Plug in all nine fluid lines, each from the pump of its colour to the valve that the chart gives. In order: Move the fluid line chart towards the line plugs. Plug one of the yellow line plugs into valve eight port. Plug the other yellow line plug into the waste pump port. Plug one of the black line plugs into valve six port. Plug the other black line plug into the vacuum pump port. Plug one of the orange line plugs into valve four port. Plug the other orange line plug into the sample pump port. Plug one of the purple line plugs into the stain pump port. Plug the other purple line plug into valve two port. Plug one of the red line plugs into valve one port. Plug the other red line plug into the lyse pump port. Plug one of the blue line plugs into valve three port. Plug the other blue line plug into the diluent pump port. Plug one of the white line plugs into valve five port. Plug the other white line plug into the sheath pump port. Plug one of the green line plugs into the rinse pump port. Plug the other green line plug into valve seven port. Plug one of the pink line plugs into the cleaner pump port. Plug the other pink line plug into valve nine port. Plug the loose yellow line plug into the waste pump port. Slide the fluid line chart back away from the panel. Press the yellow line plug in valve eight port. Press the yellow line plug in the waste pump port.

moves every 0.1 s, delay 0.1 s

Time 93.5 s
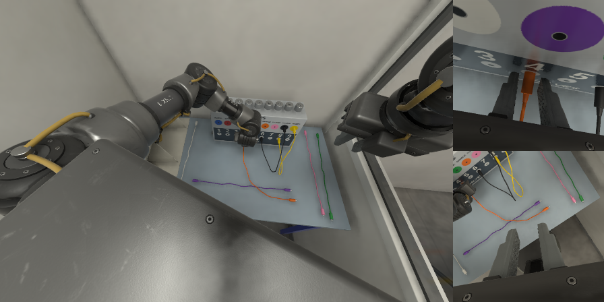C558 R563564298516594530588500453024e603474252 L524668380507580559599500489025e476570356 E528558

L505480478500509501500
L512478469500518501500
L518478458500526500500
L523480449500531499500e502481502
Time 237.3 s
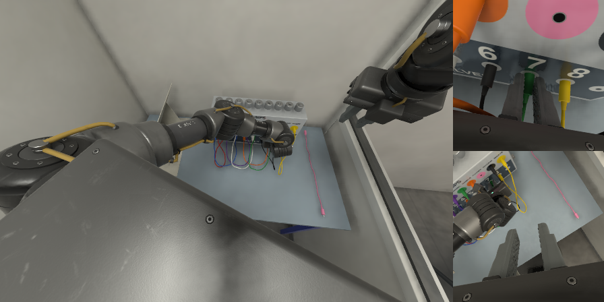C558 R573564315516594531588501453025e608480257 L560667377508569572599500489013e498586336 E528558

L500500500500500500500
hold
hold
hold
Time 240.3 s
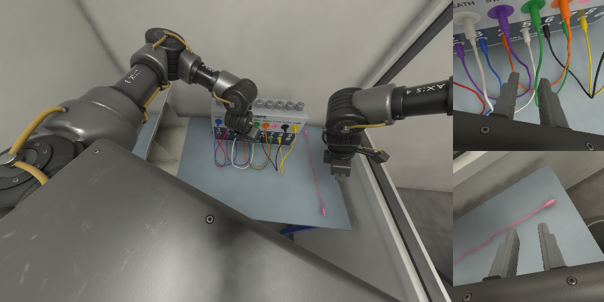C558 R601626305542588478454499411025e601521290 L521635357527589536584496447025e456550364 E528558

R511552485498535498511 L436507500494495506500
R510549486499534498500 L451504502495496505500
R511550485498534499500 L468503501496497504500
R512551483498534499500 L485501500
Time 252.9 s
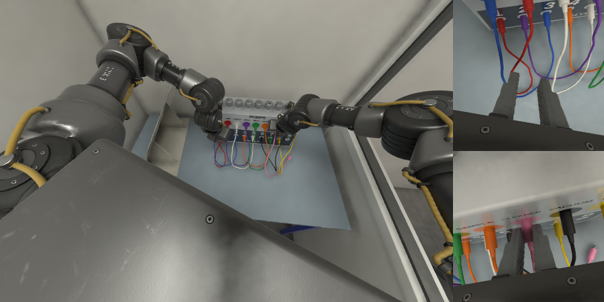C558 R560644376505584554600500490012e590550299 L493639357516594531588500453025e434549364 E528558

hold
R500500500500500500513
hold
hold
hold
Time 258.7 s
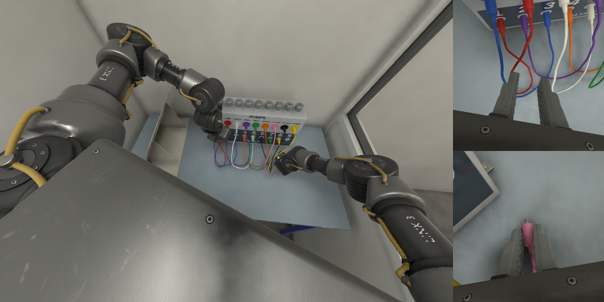C558 R589684357546570556577500437013e591588288 L493639357516594531588500453025e435549365 E528558

R500501500500500500493
hold
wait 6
R499491501500496500500
R498482502500492500500e520482500
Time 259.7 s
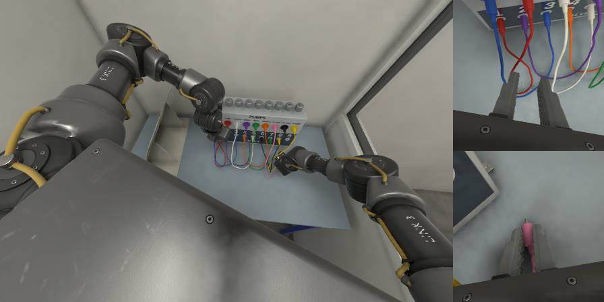C558 R589684357546569556577500437012e591588288 L493639357516594531588500453025e435549364 E528558

R498475505500488500500e526478499
R497477506500486501500e527480496
R495480507500484501500e526480495
R494483507500484500500e523484494
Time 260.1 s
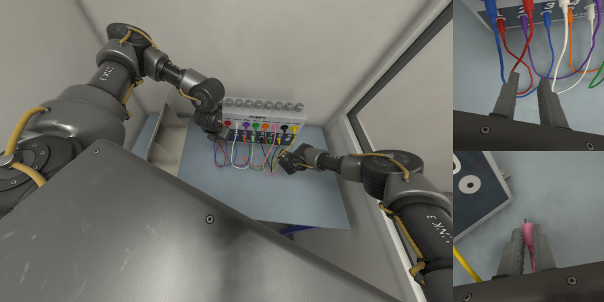C558 R587677359537569562586500448012e599581287 L493639357516594531588500453025e434549364 E528558

R494485508500483500500e520487494
R495487510500484500500e517489494
R496489512500484500500e515493493
R495491514500484501500e512496494
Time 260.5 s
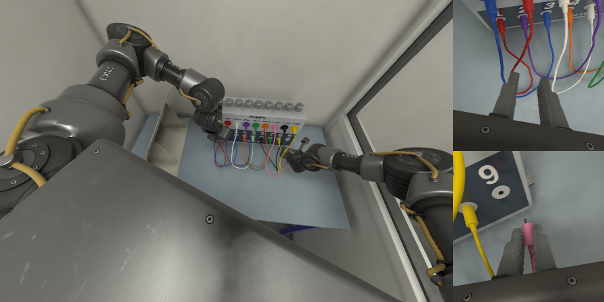C558 R585670362523570568595500468012e607575285 L493639357516594531588500453025e434549364 E528558

R497492517500486501500e508499495
R497494518501488500500e503503497
R499497512501493500500e501504498
R500500505e501502498
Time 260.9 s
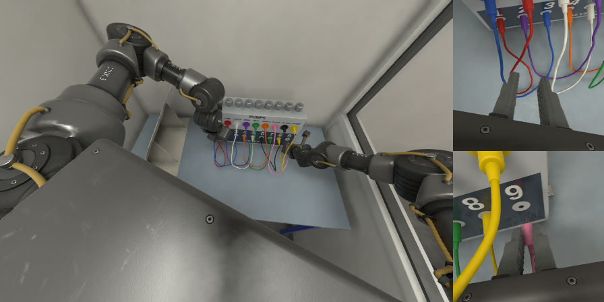C558 R584667368509570571599500487012e610575284 L493639357516594531588500453025e434549364 E528558

hold
hold
hold
R500500500
R500500503
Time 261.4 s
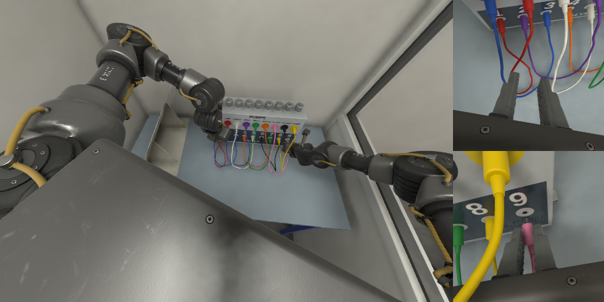C558 R584667370507569572599500490012e610576283 L493639357516594531588500453025e434549364 E528558

R500501505
R501500505
R501500505
R501499505
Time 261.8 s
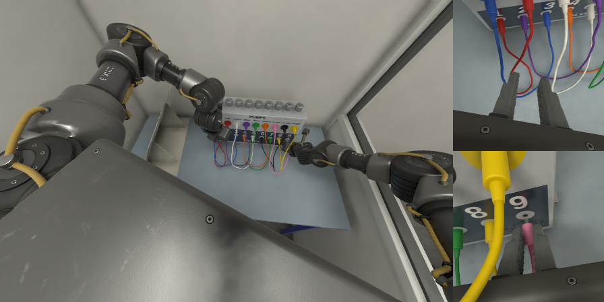C558 R584668371507569572599500489012e609576284 L493639357516594531588500453025e434549364 E528558

R500500506
R501500506
R501500507
R501500508
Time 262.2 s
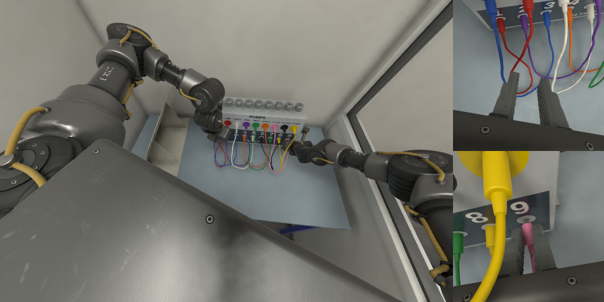C558 R584668373507569572599500490012e608576285 L493638357516594531588500453025e435549365 E528558

R502500510500500500500
R502500511
R502500512
R502500513
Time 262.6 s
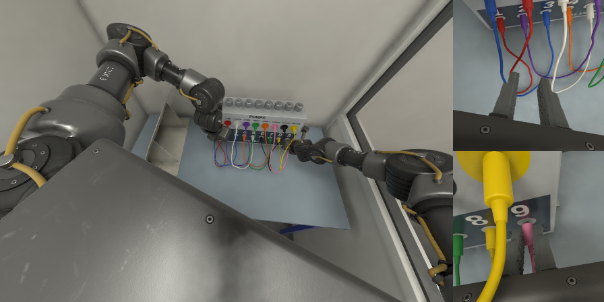C558 R584668374507570571600500490012e607576286 L493638357516594531588500453025e435549365 E528558

R502500512
R500501502500500500500
hold
hold
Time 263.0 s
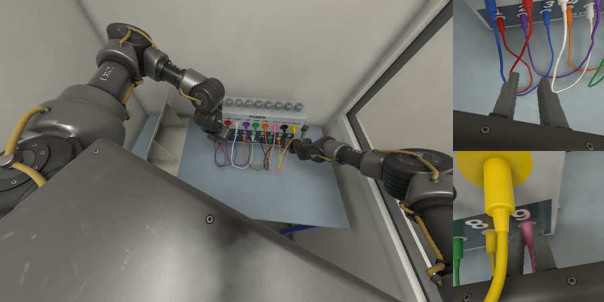C558 R584668376507570571600500490012e606577287 L493638357516594531588500453025e435549366 E528558

hold
hold
hold
hold
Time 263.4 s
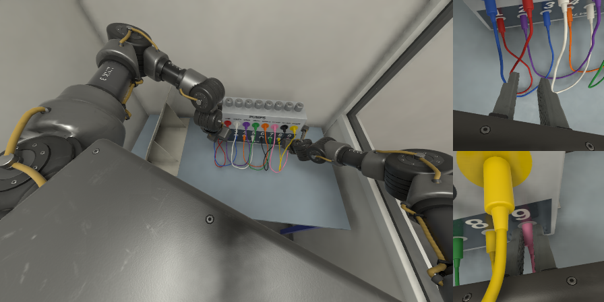C558 R584668375507570571600500490012e606577286 L493638357516594531588500453025e435549365 E528558

R500500500
R500500498
R500500498501501500500
hold
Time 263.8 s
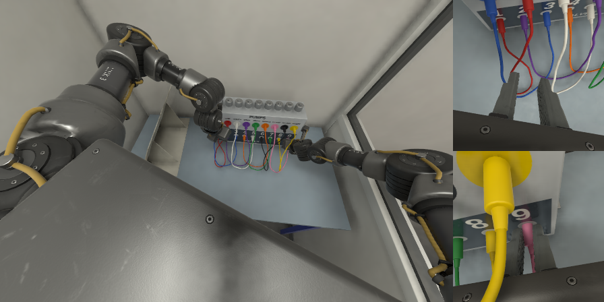C558 R584667374507570571600500490012e607576285 L493639357516594531588500453025e434549364 E528558

R500500498
R501500498
R501500498499500500500
hold
hold
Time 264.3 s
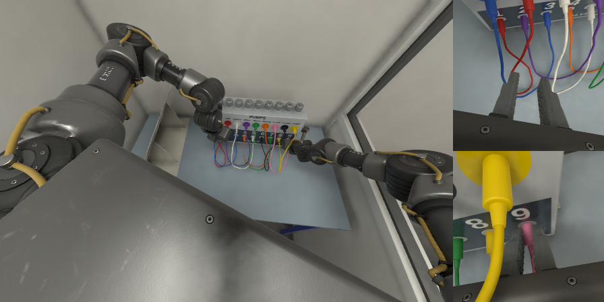C558 R584668374507569572599500490012e607577284 L493639357516594531588500453025e434549364 E528558

hold
R500500498499500500512
hold
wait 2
R500496497 L495497501499498501500
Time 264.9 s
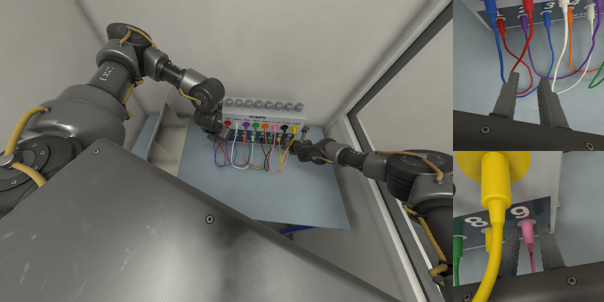C558 R584668374507570571600500490024e607576285 L493639357516594531588500453025e434549364 E528558

R499490492 L485493504496495502500
R506486489500502500500 L472485508493490503500e476478497
R518486488500505500500 L458478511491485504500e464466493
R531487489500509500500 L450473514490482505500e457467490
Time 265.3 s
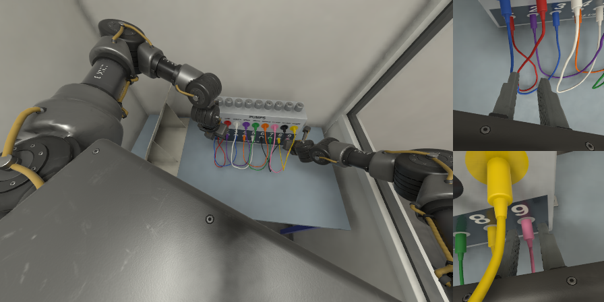C558 R584665371508570571599500489024e610574283 L488636358512595527591500459025e430545364 E528558

R539489487498514501500 L447474516490482505500e453476486
R540488488496517502500 L445475520491483508519e462475486
R535490488494519502500 L443479521491484512500e478473488
R527486490494519502500 L442478524492486517500e495468492
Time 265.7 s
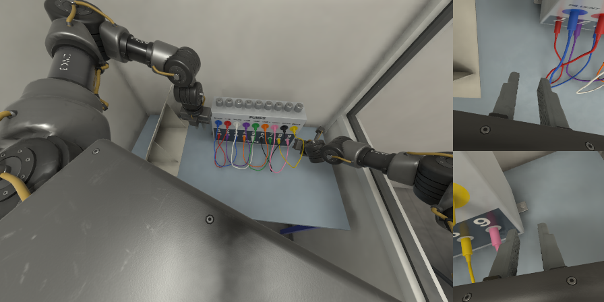C558 R598661366518572567596501473024e617571280 L468627365500599516598503482025e413534359 E528558

R521486489493519503500 L440481524492488520500e506469495
R517485489492518504500 L440484525494491522500e516474499
R513483490491518505500 L441488525496494523500e523478502
R509483490491517506500 L451492522498498521500e526485504
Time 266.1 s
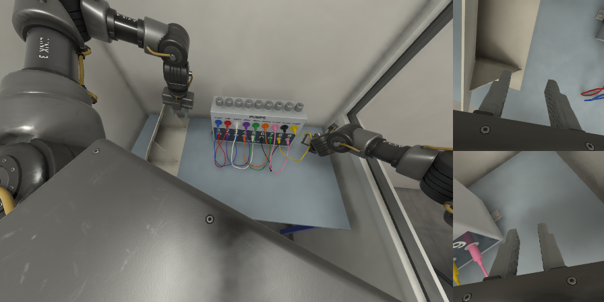C558 R608654362531578554586501449024e618567280 L444619374475597504597525497044e412522356 E528558

R506482491491517507500 L466495517500500516500e521492504
R506482491491517508500 L478497511501501511500
R504481491491517508500 L486498508501501507500
R502481491491516509500 L490499504500501505500
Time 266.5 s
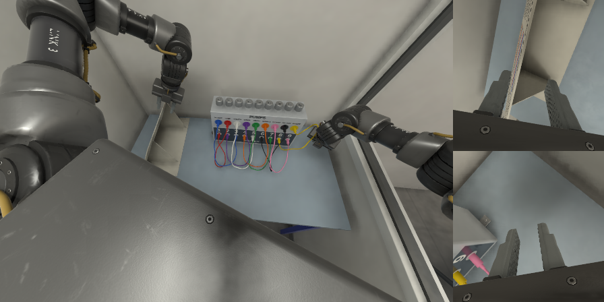C558 R611648358534586537572501431024e616563283 L430616381454589502589546498044e419518357 E528558

R501479492491516510500
R500480492492515512500
R500479493493516513500e491481509
R500477493494515514500e493476508
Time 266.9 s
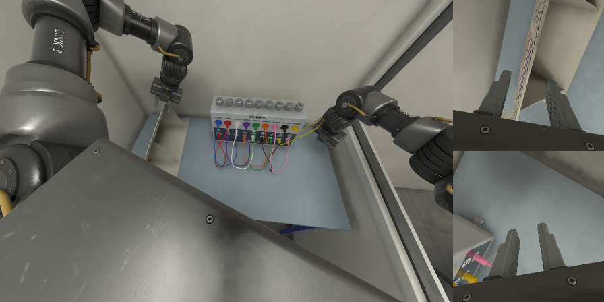C558 R611642355530594519556499417024e610559287 L427616382450587502587550497044e421519357 E528558

R500474493495515515500e495474505 L501498498
R499480492495515516540e495481503 L501499499
R498483495495514515540e492485507 L500500500
R497483498495513515540e488486507
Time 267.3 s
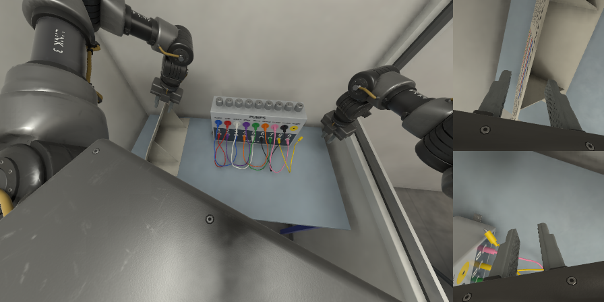C558 R611633353515599507538500408024e607551291 L427616382450587502587550497044e421519359 E528558

R496482498496513515540e489489507
R496480497496514515540e487488507
R496482495497513515533e487493507
R497481497498513515500e487495507
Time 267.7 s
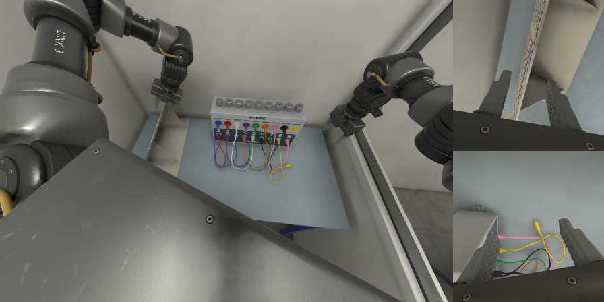C558 R610627351495600500520501402082e603546292 L427617382450587502587550497044e421519358 E528558

R497480499499513516500e492494504
R497482500499512516500e499493500
R496480500499512516500e508490495
R496482500500511515500e516490491
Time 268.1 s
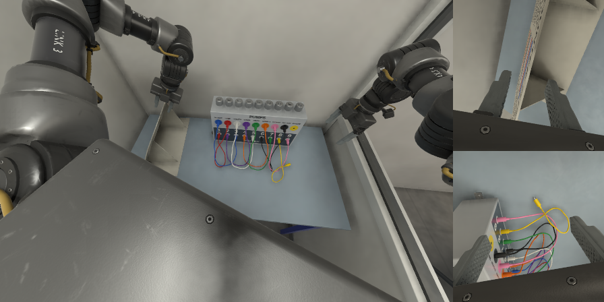C558 R609619351475597501503501400100e600543294 L427616382450587502587550497044e421519358 E528558

R497485500500509513500e518491491
R499489500501506509500
hold
R499498500
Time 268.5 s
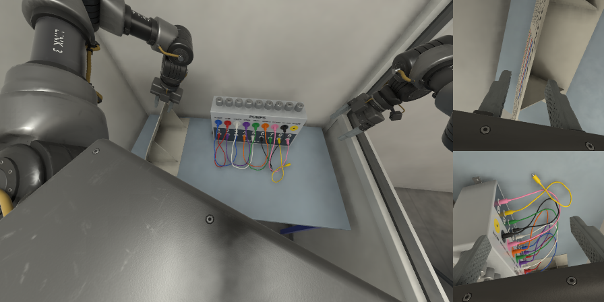C558 R608613351459591504490500400100e606539291 L427616382450587502587550497044e421519358 E528558

hold
hold
hold
hold
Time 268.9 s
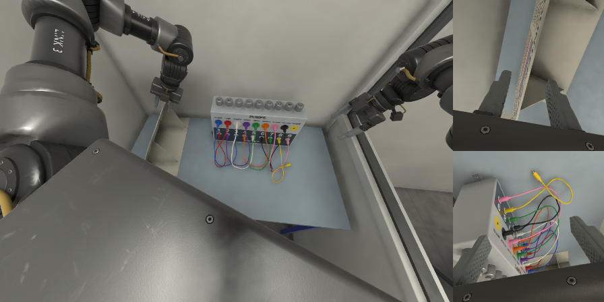C558 R608612351458591505489501401100e607539291 L427616382450587502587550497044e421519358 E528558

R501500499 L501500499
L501500498
L501500499
R500499500
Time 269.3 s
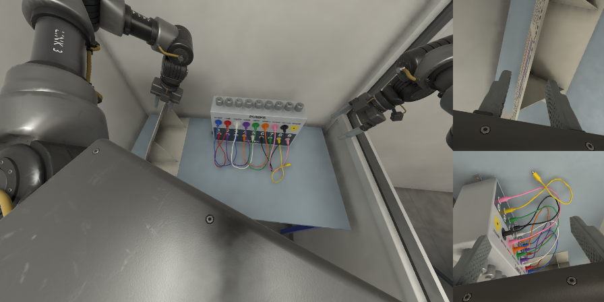C558 R608612351458591505489501401100e607539291 L427616382450587502587550497044e421519358 E528558

hold
hold
R501508498499499497460e504500499
R501518497499497492460e508501496
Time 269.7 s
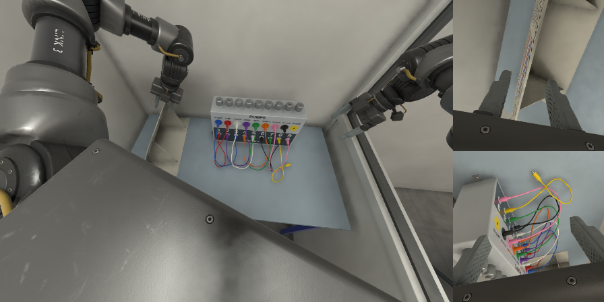C558 R608612351458591505489501401100e607539291 L427616382450587502587550497044e421519358 E528558

R501528496499495487460e510502494
R500533496499494484460e507505496
R499536496500493483460e505507497
R499536496500492482500
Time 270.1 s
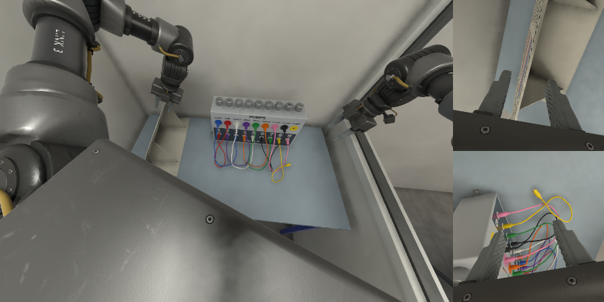C558 R608621350472596502495500400053e609540289 L427616382450587502587550497044e421519358 E528558

R499533497501492482500
R497533498501492482500
R497532498501492483500
R495532498502491483500
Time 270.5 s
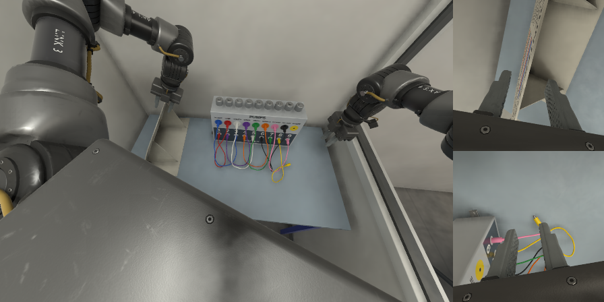C558 R608635348495600500506501400027e608544290 L427616382450587502587550497044e421519358 E528558

R495531499503491483500
R493532498503492483500
R491531500503492483500
R488533500504491483500e479528509
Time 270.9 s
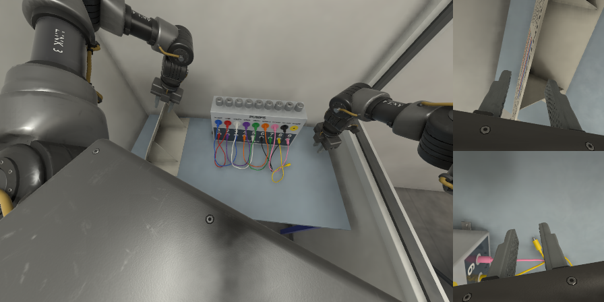C558 R605648348518598504518501402027e604550293 L427616382450587502587550497044e421519358 E528558

R484535501505491483500e477535507
R480539501505491484500e470537507
R476543500504493487500e467541504
R474542499504494490500e468545500
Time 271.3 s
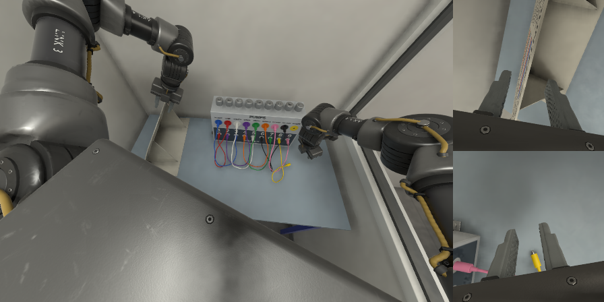C558 R600662348539591513530501405027e594562295 L427616382450587502587550497044e421519358 E528558

R477537497502497494500e473539497
R484527497501498497500
R493515498
hold
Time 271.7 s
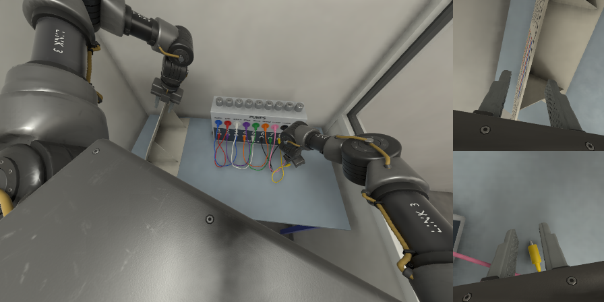C558 R591676348546587518535500406027e583577295 L427617382450587502587550497044e421519358 E528558

R500500499
hold
hold
R491505497500499500494e498507498
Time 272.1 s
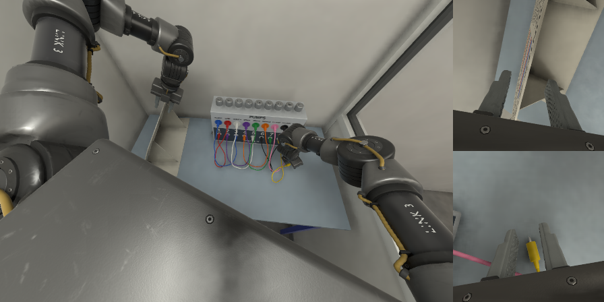C558 R590678347546587518535500406027e582578295 L427616382450587502587550497044e421519358 E528558

R484510495500498500500e496513496
R482513494500497500500
R488511496
R493509498
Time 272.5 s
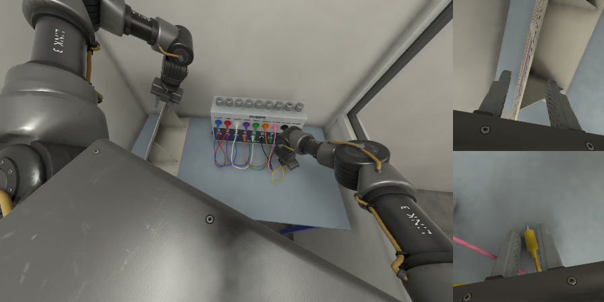C558 R586681346546587519537500407021e581581294 L427616382450587502587550497044e421519358 E528558

R497506499
hold
hold
hold
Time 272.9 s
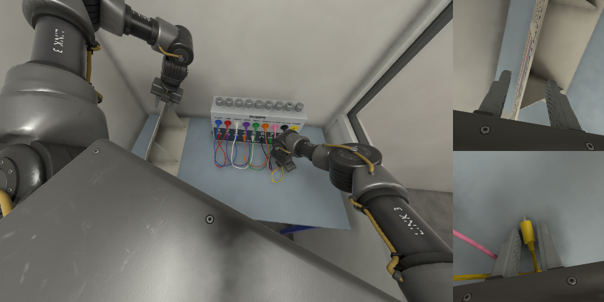C558 R584683345546587519538500408021e579583294 L427616382450587502587550497044e421519358 E528558

R501500500500500500478
hold
hold
hold
hold
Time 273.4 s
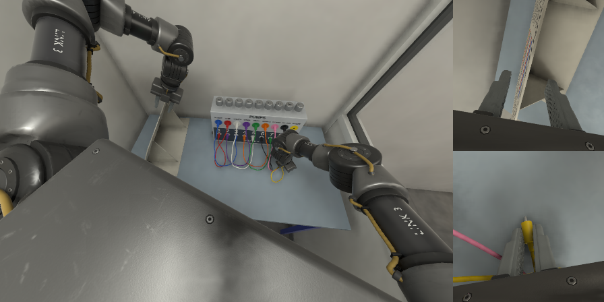C558 R584683345546587519538500408012e579583294 L427616382450587502587550497044e421519358 E528558

hold
R500498500
R501494500
R504491500
R509492501
R514495501
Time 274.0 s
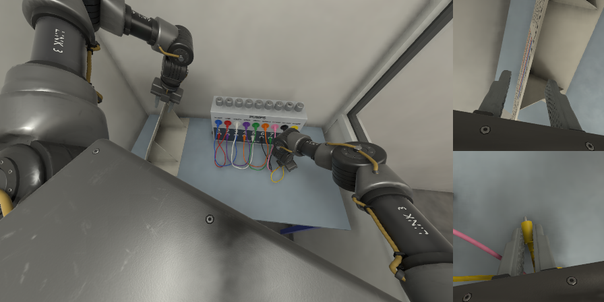C558 R585681345546587519538501408012e581582294 L427616382450587502587550497044e421519358 E528558

R519498502
R519501502
R518504502
R514507501
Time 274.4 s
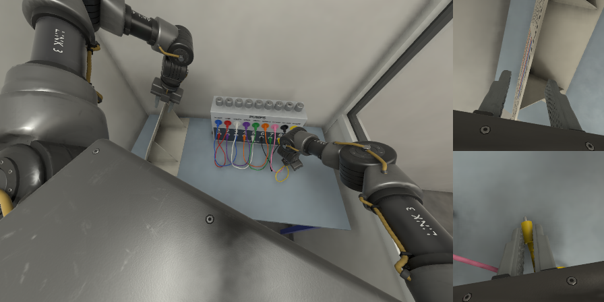C558 R591681346546587519538500408012e584581293 L427616382450587502587550497044e421519358 E528558

R509509500
R503508501
R501505500
R500503500501499500510
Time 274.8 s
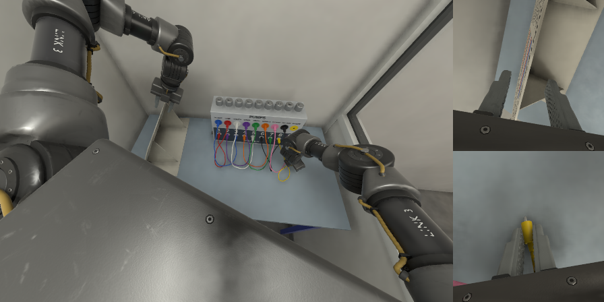C558 R595683347546587519538500407012e585583292 L427616382450587502587550497044e421519358 E528558

R500503500500499500505
hold
hold
hold
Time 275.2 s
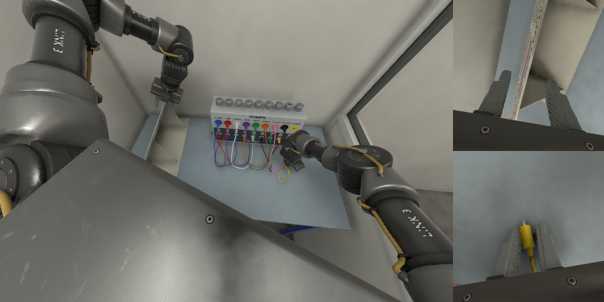C558 R595684347546587520539500408017e584583292 L427616382450587502587550497044e421519358 E528558

hold
R500499499500500500496
hold
R501501500
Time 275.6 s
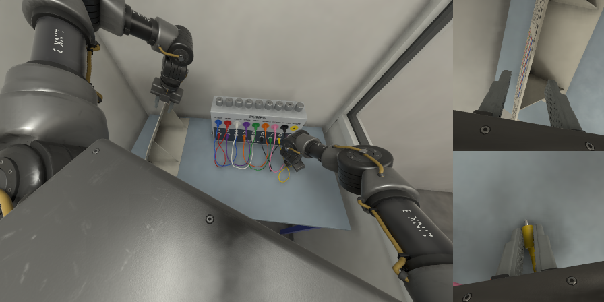C558 R595684346546587520539500408013e585583292 L427616382450587502587550497044e421519358 E528558

hold
R500502500
R499503500
R499504500500500500493
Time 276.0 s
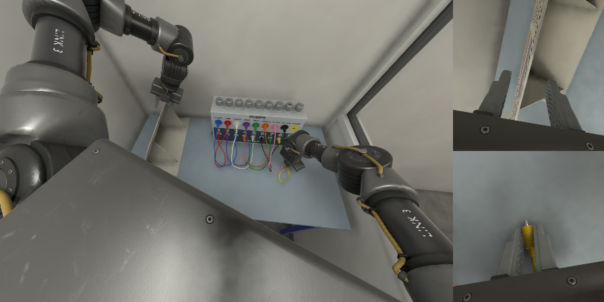C558 R595685347546587520539500408013e585584292 L427616382450587502587550497044e421519358 E528558

R500502500500500500486
hold
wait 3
R500500500500500500500
hold
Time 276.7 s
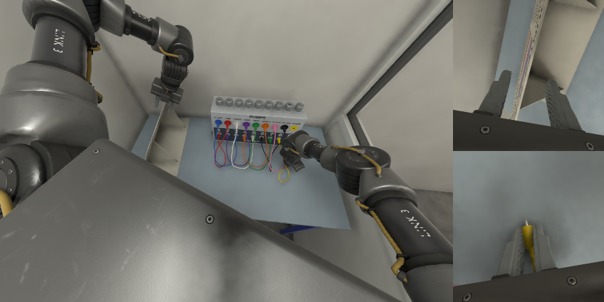C558 R595685347546586520539500408012e584584292 L427616382450587502587550497044e421519358 E528558

hold
hold
R500500500
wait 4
R500500500500500500510
R500500500500500500504
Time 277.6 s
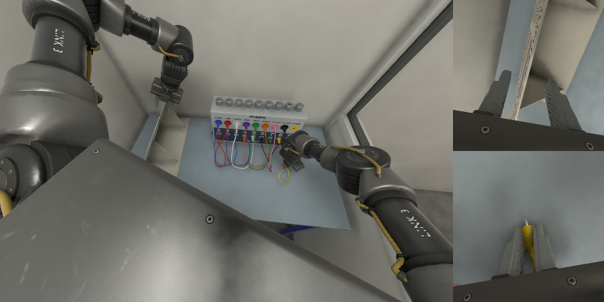C558 R594685347546586520539500408012e584584292 L427616382450587502587550497044e421519358 E528558

hold
hold
R499500499
R497502498
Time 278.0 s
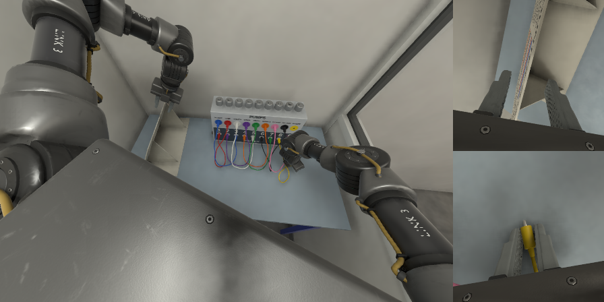C558 R594685347546586520539500408016e584584292 L427616382450587502587550497044e421519358 E528558

R497502497500500501500
hold
hold
hold
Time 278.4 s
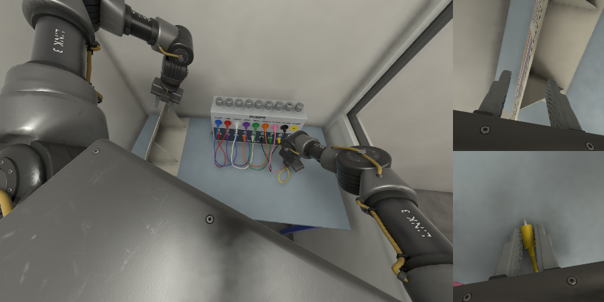C558 R594685346546586520539500408016e584584292 L427616382450587502587550497044e421519358 E528558

R498502499500500501484
hold
hold
hold
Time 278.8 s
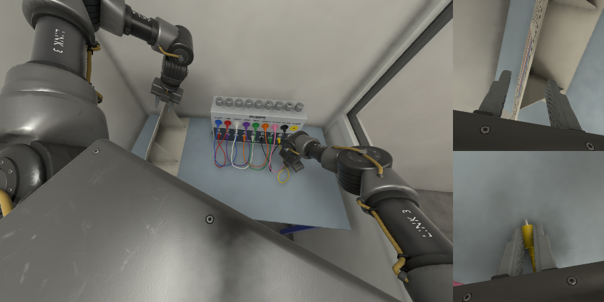C558 R594685346546586520539501408013e585584292 L427616382450587502587550497044e421519358 E528558

hold
hold
hold
R499491500500496501500
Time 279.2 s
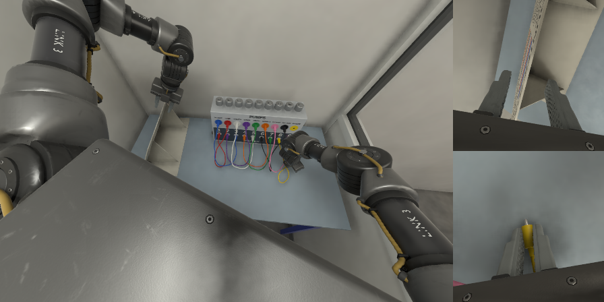C558 R594685346546587520539500408012e584584292 L427616382450587502587550497044e421519358 E528558

R500478500499491502500
R505459501498483502500
R507450501497476503500
R508445504498470503500
